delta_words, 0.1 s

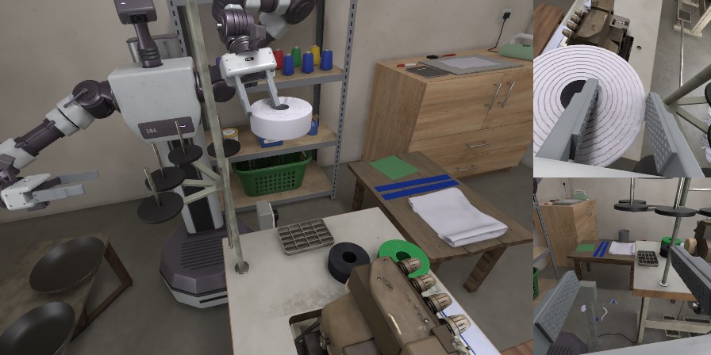R -460 359 517, 95 7 30, 31 -27 -91, 104. L -20 214 533, 24 60 -76, -96 4 -27, 50. Camera 625, -4 59 81, 100 6 0

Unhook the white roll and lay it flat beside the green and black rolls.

R right 0 tipaway 0 L right 44 down 29 near 6 ccw 2 close 18
